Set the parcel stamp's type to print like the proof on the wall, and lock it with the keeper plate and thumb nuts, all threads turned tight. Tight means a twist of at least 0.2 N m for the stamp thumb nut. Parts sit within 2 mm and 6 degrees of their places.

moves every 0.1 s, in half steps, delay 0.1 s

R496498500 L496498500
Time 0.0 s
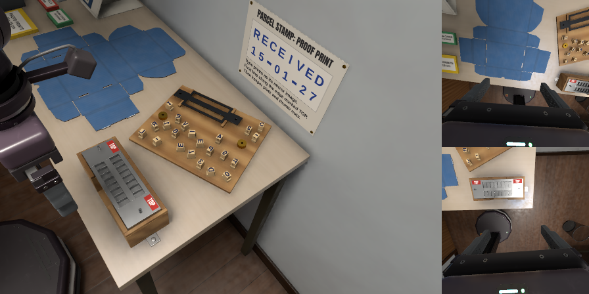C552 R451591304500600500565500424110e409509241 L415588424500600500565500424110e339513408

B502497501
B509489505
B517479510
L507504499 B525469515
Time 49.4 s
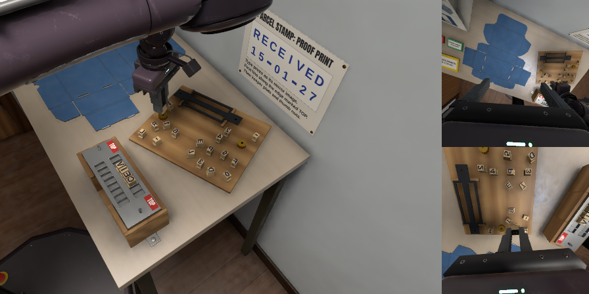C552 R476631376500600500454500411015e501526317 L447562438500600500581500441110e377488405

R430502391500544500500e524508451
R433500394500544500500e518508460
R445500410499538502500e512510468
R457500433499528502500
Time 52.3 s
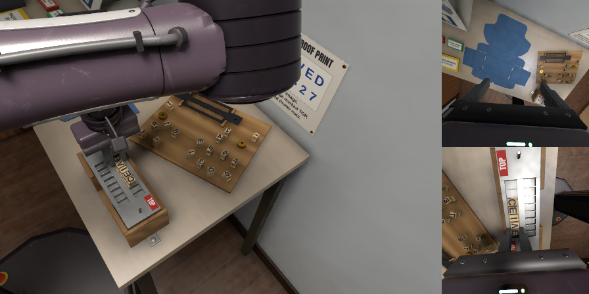C552 R457639344500600500420500440015e507534304 L447562438500600500581500441110e377488405

hold
hold
R499490497
R499472497
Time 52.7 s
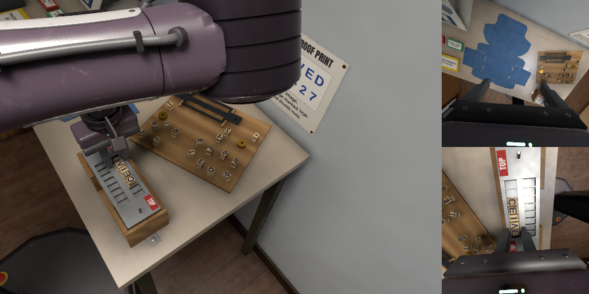C552 R457639344500600500420500440025e507534305 L447562438500600500581500441110e377488405

R507468499500502500496
R525476502500508500500
R550488505500516500500
R579496509500524500500
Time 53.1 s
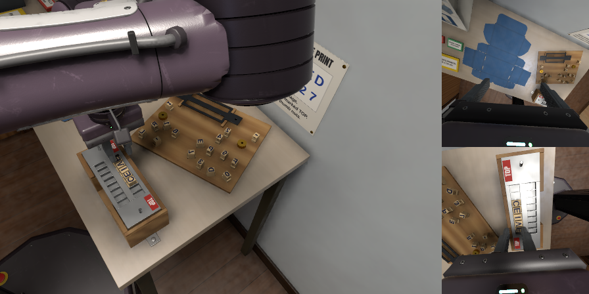C552 R460634344500600500418500442025e508531301 L446562438500600500581500441110e377488405

R601504509500532500500
R613512511500536500500e508500453
R618526510500536500500e505508465
R617542512501536498500e503516484
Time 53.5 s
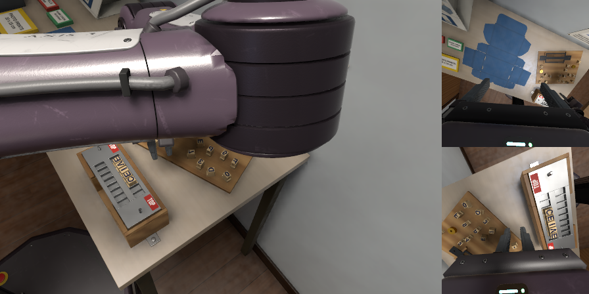C552 R484635347499600500406499465021e511531289 L447562438500600500581500441110e377487405

R606546512501534498500
R584540508501526498500
R555530504501518498500
R529514504501510498500
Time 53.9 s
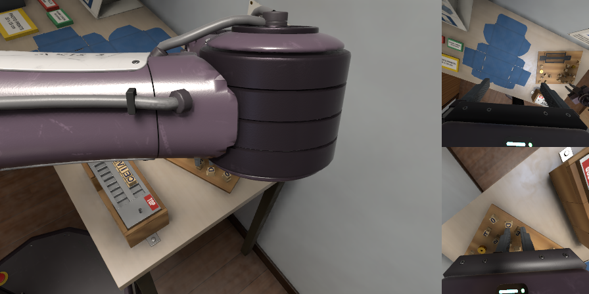C552 R506645349499600500401499487021e511535287 L447562438499600500581500441110e377488405

R511506500
R500508500
R498508499
R498504499
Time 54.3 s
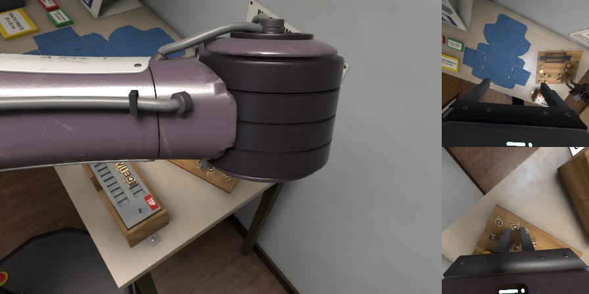C552 R508647350500600500400500490021e511536288 L447562438500600500581500441110e377488405

R498502499
hold
hold
hold
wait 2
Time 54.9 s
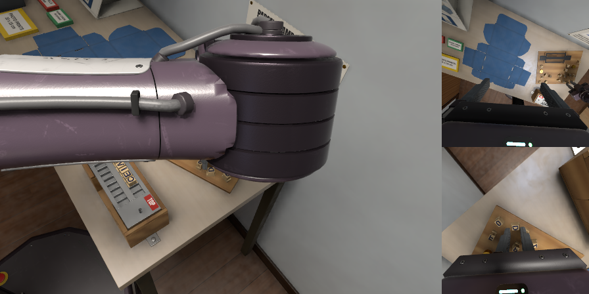C552 R509649350500600500400500490021e511537288 L447562438499600500581500441110e377488405

hold
R497508501500498500500
R498518499500496500500
R498522499
R498520499500498500479
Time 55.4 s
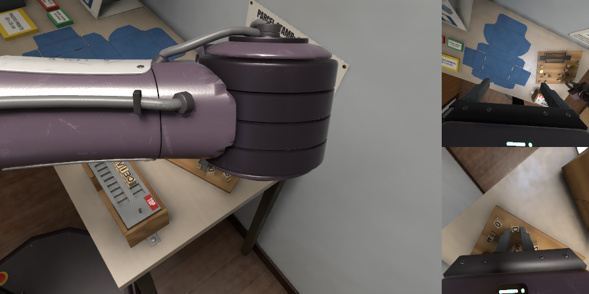C552 R509651350500600500401500488021e511538289 L447562438500600500581500441110e377488405

R496512498
hold
hold
R498496499
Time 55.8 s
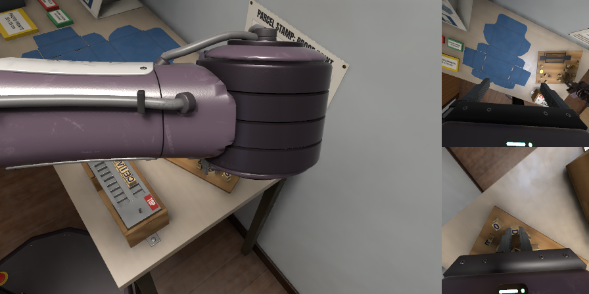C552 R508654350500600500401500488015e511539290 L447562438499600500581500441110e377488405

R498482499
R498462499
R498436499
R494416499
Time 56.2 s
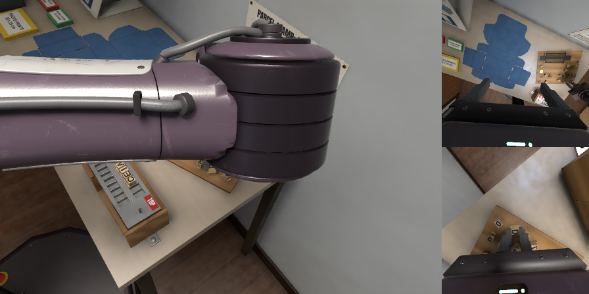C552 R509648350500600500401500488015e511538288 L447562438499600500581500441110e377488405

R478418499500496500500e499462488
R457434499500488500500
R427460496498480499500
R401480496498474499500
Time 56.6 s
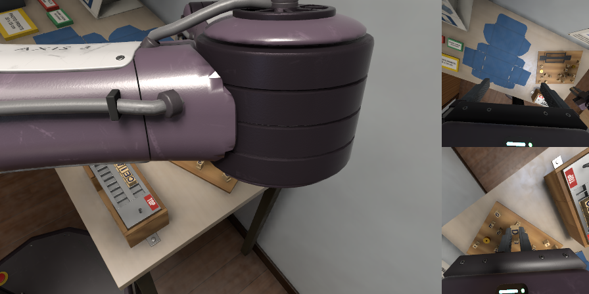C552 R502632349500600501402500482015e511530283 L447562438499600500581500442110e377488405

R382492496500468500500
R375498495500466500500
R372500494499464502500e491498566
R374500493499466502500
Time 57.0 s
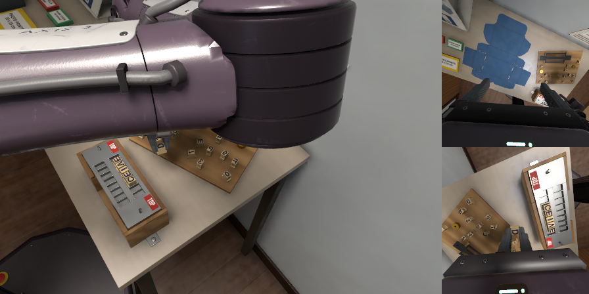C552 R477631348501600500409501458015e510529290 L447562438499600500581500442110e377488405

R395500495500472500500
R421500496500478500500
R451498496499486502500
R475500498
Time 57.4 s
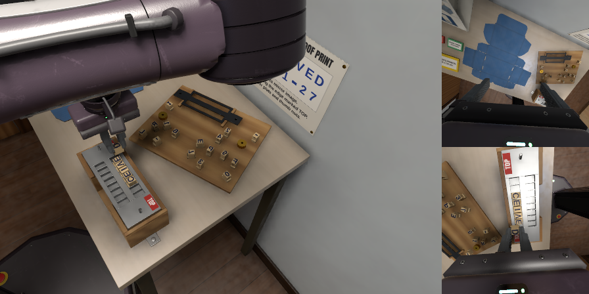C552 R456631348500600500419500441015e507529305 L446562438500600500581500441110e377488405

R490504498500498500500
R498508499
R500508500
R498506499
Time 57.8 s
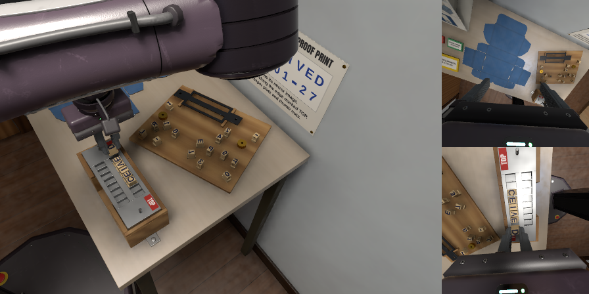C552 R454632348500600500420500440015e506530308 L447562438500600500581500441110e377488405

hold
R499500497
hold
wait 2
R498510499
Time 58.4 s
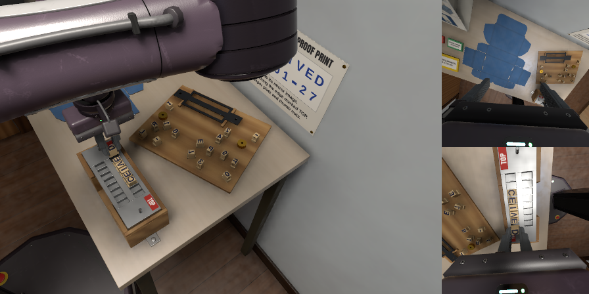C552 R455633348500600500420500440015e506531308 L447562438500600500581500441110e377488405

R499518497
R499520497
R498516499502500501500
R498514499
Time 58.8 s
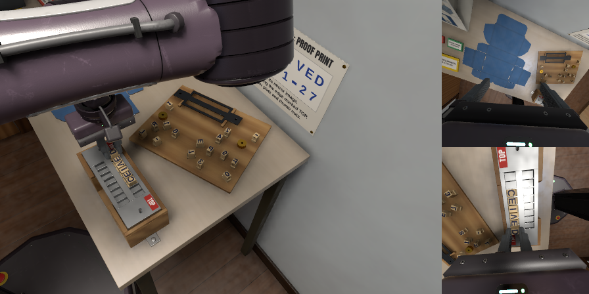C552 R455637347500600500420500440015e506533308 L447562438500600500581500441110e377488405

R500512500
R498506499
hold
hold
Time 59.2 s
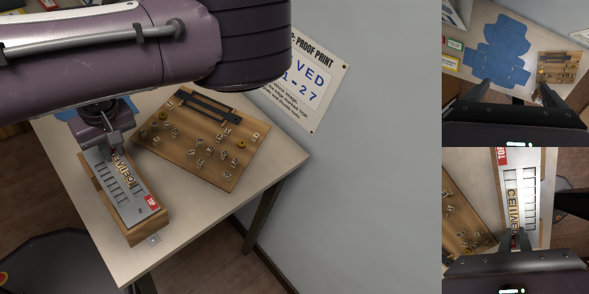C552 R455639347500600500420500440015e506535308 L447562438500600500581500441110e377488405

R498500499500500500510
hold
hold
hold
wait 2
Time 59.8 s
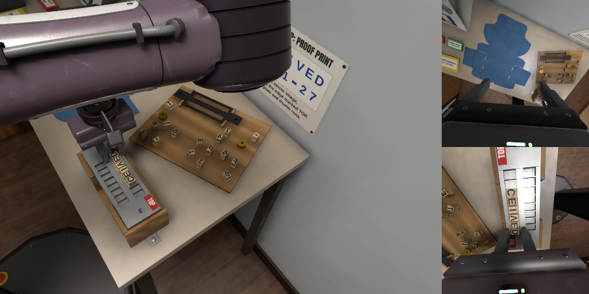C552 R455639348500600500420500440025e506535308 L447562438500600500581500441110e377488405

R499490497
R499472497
R507468503500502500500
R523476512500508500500
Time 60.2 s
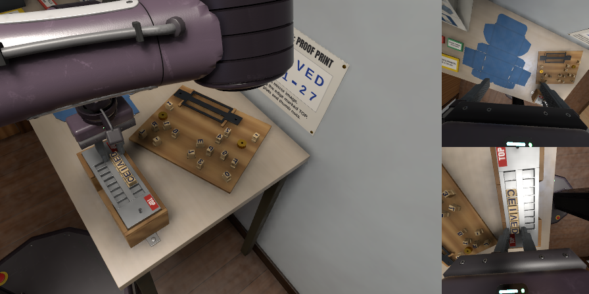C552 R455637347500600500420500440025e506533307 L447562438500600500581500441110e377488405

R547488523500516500500
R573494537500522500500e504490480
R594504546500528500500e503494484
R605514550501532498500e505502489
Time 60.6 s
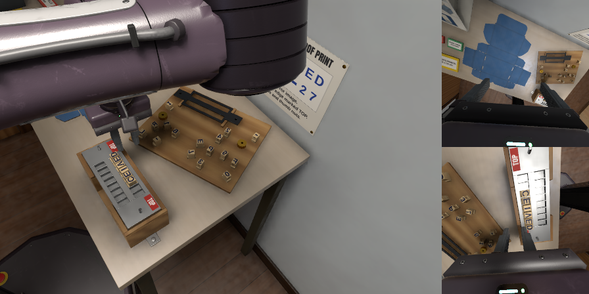C552 R465633353500600500414500449025e508531303 L446562438500600500581500441110e377488405

R608528552501534498500
R607544554500534500500
R595550546500530500500
R579544539501524498500
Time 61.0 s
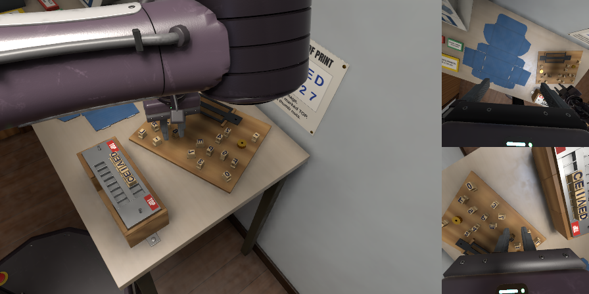C552 R489640364499600500404499472025e508533303 L447562438499600500581500441110e377487406

R551532527501516498500
R525516513501508498500
R509506504501504498500
R500506500
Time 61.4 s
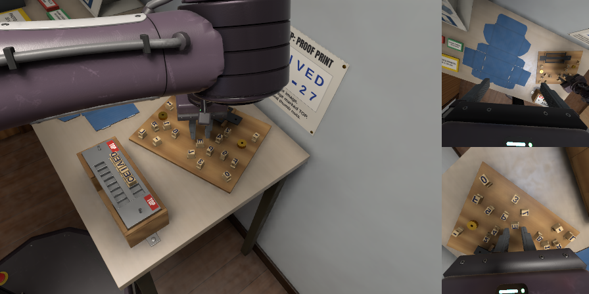C552 R502647371500600500401500485025e506538308 L447563438499600500581500441110e377487406

R498506499
hold
hold
hold
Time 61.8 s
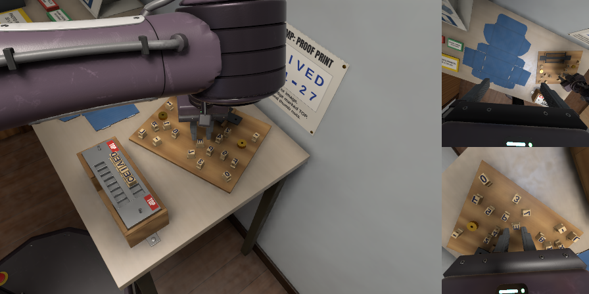C552 R502649371500600500401500486025e506539308 L447562438500600500581500441110e377487406

hold
R496508498500498500500
R496518498
R496522498500498500500
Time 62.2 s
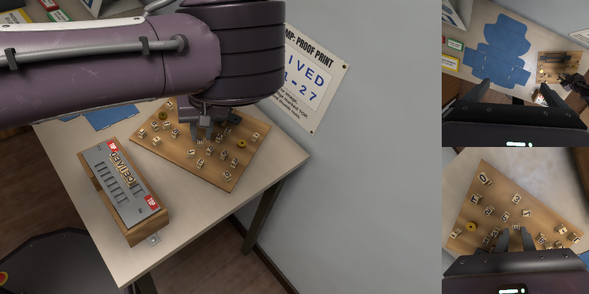C552 R502650371500600499401500485025e506540308 L447562438500600500581500441110e377487406

R498520499503498499475
R498512499
R499502497500500500500
R496498498
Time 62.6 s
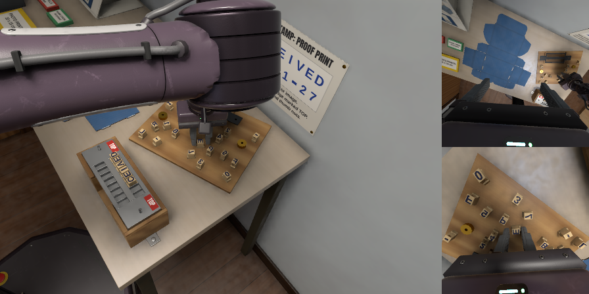C552 R502654371500600500401500484025e506542309 L447562438500600500581500441110e377487406

hold
hold
R498496499
R498482499
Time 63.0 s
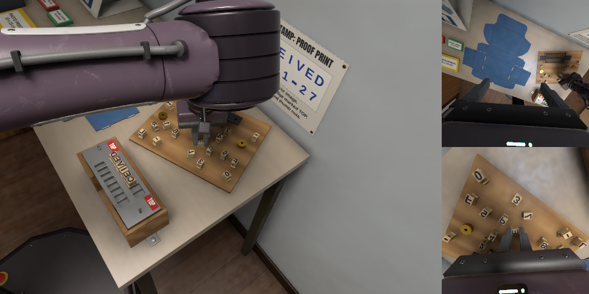C552 R502654371500600500401500484015e506542309 L447562438500600500581500441110e377487406

R498462499
R499436497
R497418497500504500500
R491418490500516500500
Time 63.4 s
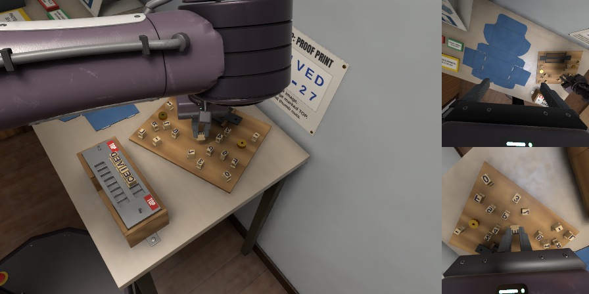C552 R502643371500600501401500485015e507538307 L447562438500600500581500441110e377487406

R485434480500532500500
R475460467499554502500
R467480455497576501500
R461492446498590499500e507510464 Le507504499
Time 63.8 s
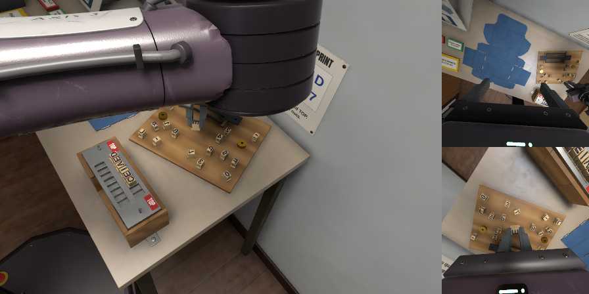C552 R498631366500600501401500517015e509532299 L447562438500600500581500441110e377487406

R457498444500598500500e507512459
R456500441500602500500e508516458
R454500440500602500500e506514461
R455500443500602500500
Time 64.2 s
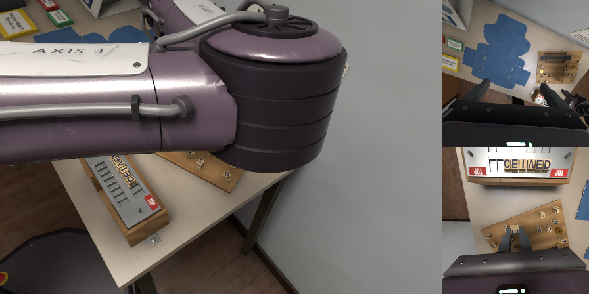C552 R489631353500600500439500579015e511535289 L447562438500600500581500441110e377487406

R455500443499600502500
R455500443499600502500e503498469
R456500441500602500500e499494473
R456498441500602500500e499504467
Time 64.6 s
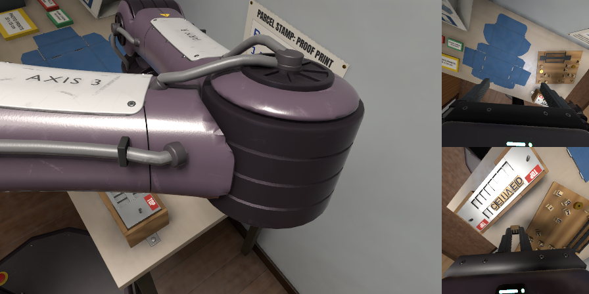C552 R479631341500600500511500599015e511537280 L447562438499600500581500441110e377487406

R457500444499598502500e498508469
R464500453500584500500
R472500464498564499500
R483500479499538502500
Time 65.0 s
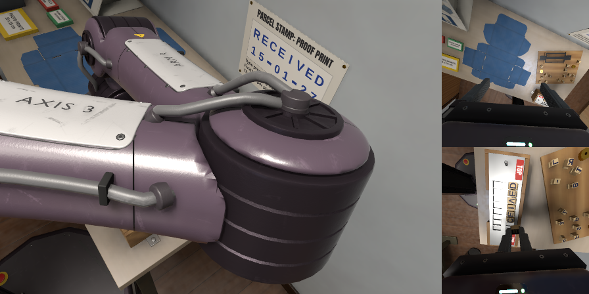C552 R471631329500600501571499570015e511538273 L447562437500600500581500441110e377487406

R491500492500518500500
R493504495500508500500
R495508496
R498508499
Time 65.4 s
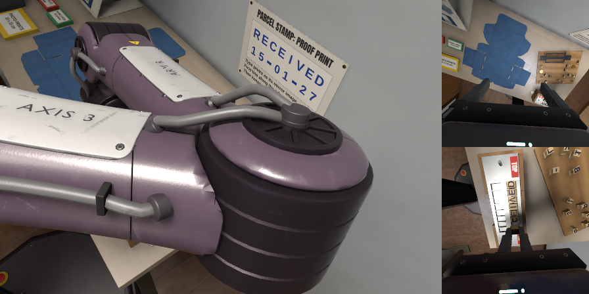C552 R470632327500600500580500560015e511539272 L447562438499600500581500441110e377487406

hold
R497500501
R498500499
R498500499
hold
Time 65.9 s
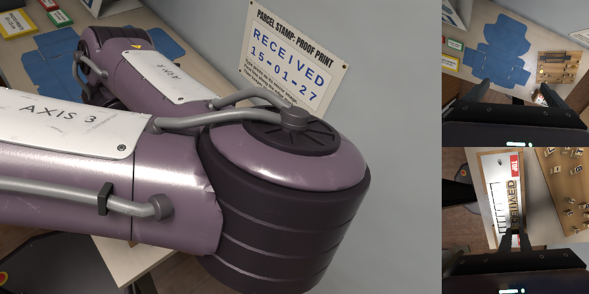C552 R470633327500600500580500560015e511540272 L447562438499600500581500441110e377487406

hold
hold
hold
R497498501
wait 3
R496508500
R496518500
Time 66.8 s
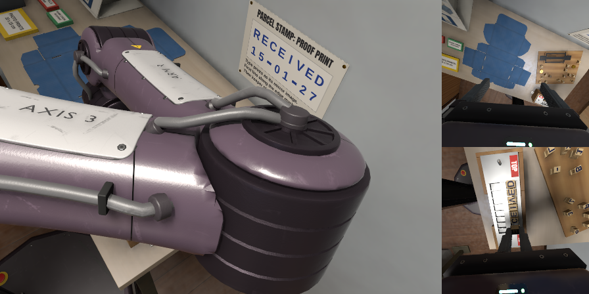C552 R470633328500600500580500560015e511540272 L447562438500600500581500441110e377487406

R498520499
R498518499
R497514501
R496512498
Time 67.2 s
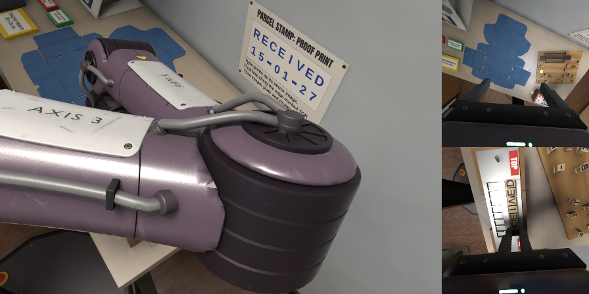C552 R470638328500600500580500560015e511542273 L447562438499600500581500441110e377487406

hold
hold
hold
R498500499500500500510
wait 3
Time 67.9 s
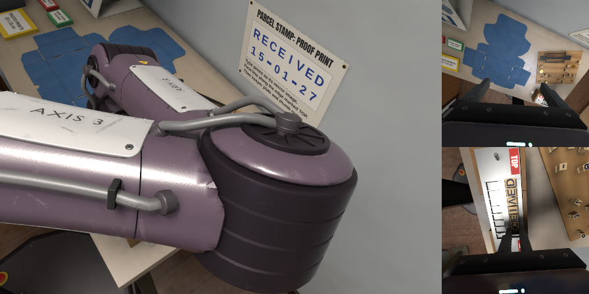C552 R469639328500600500580500560015e510542273 L447562438500600500581500441110e377487406

hold
hold
R497488501
R497472501
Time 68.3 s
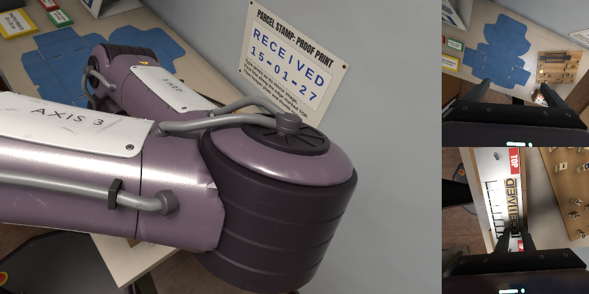C552 R470639328500600500580500560025e510543273 L447562438499600500581500441110e377487406

R498468510498490499500
R499476528498476499500
R501488557500454500500e504488561
R503496589500428500500e499490591
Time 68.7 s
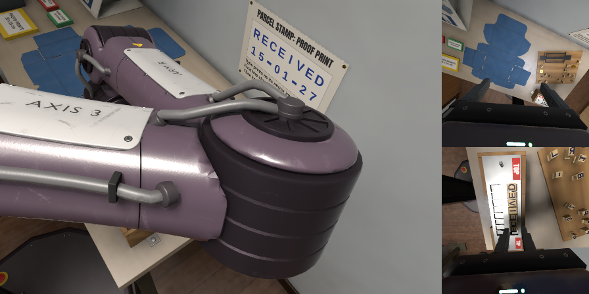C552 R470634331500600500575500567025e511540276 L447562437500600500581500441110e377487406

R504504611501410498500e495490607
R502512623500400500500
R503526628500394500500
R504542631502392501500
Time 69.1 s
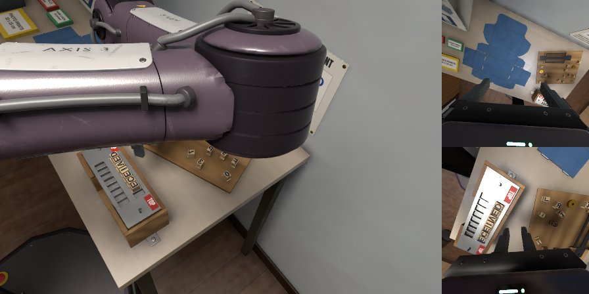C552 R471635350500600500529500596025e509538298 L447563438499600500581500441110e377487405

R505548613503404499500e454510604
R504544591503422499500e454506585
R502532560503446499500 Le508506501
R502518531503470499500
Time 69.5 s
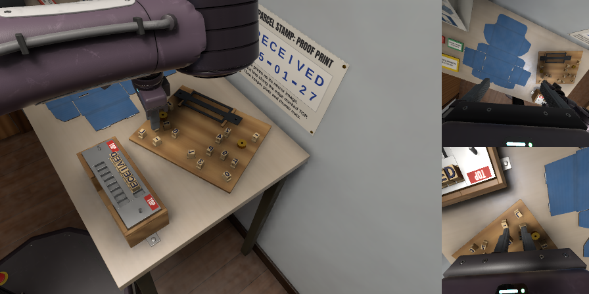C552 R472645379500600499450500587025e500540320 L447562438499600500581500442110e377486406

R502508510501488498500
R502506501
hold
R499502497
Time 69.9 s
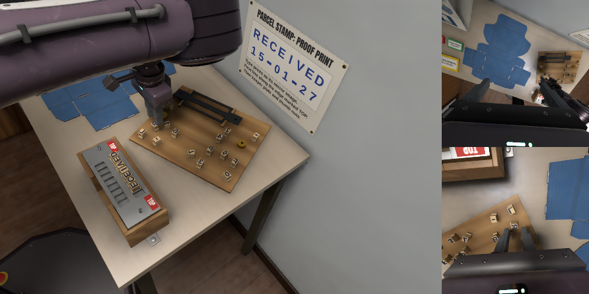C552 R472648384500600500438500579025e497542325 L447562438500600500581500441110e377487406

hold
R499500497
hold
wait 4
R502500496
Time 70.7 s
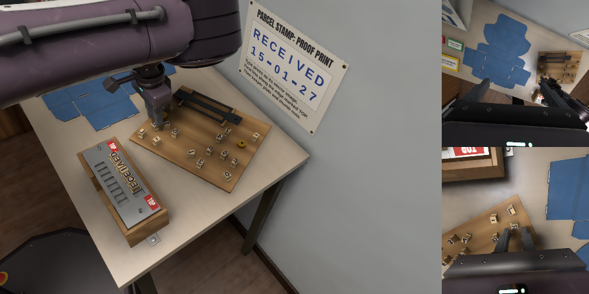C552 R472648384501600500439500579025e497542325 L447562438500600500581500441110e377487406

hold
hold
hold
R499508497
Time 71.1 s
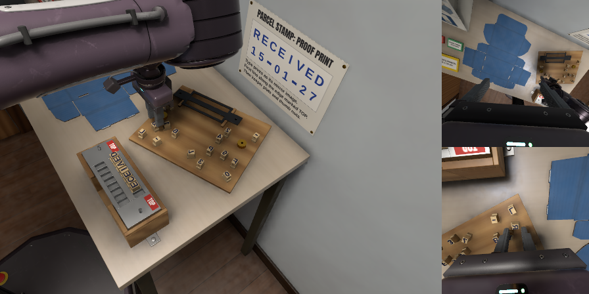C552 R473649383501600500439500579025e497542324 L447562438500600500581500441110e377487406

R499516497
R496522498
R498522499502502501475
R499512497
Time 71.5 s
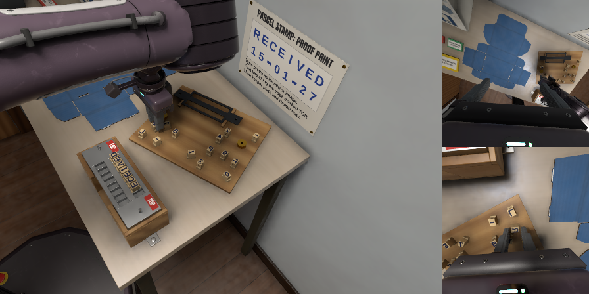C552 R472653383500600500439500579025e497544325 L447562438500600500581500441110e377487406

R499502497500500500500
hold
hold
hold
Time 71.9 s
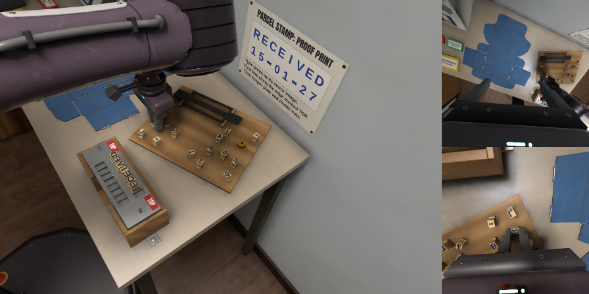C552 R472654383500600500439500579015e497545325 L447562438500600500581500441110e377487406

R499496497
R499482497
R498462499
R498436499e506460496
R500418496500502500500
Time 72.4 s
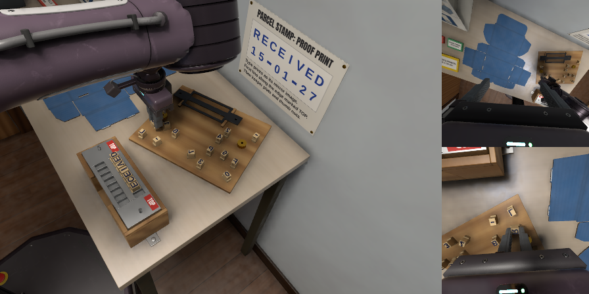C552 R472651383500600500439500579015e497543324 L447562438500600500581500441110e377487406

R500420480500512500500
R497436462499526502500
R500458436499546502500
R500480415498566499500
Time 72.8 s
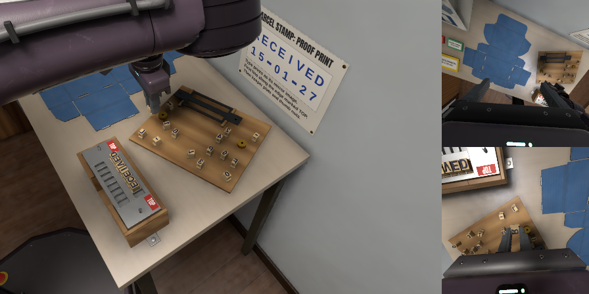C552 R472634379500600501447499585015e502534318 L446562438500600500581500441110e377487406

R499494399498576499500
R497498392500582500500e529510414 Le509506500
R496500389500584500500e524510410
R496500389499584502500e519510403
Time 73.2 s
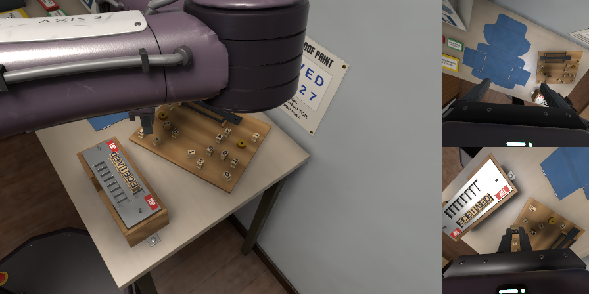C552 R472631359500600501500499600015e509535300 L447562438500600500581500441110e377487406

R498500390499584502500e510502402
R497500394500582500500e504490408
R496500411498570499500
R497500433497552501500
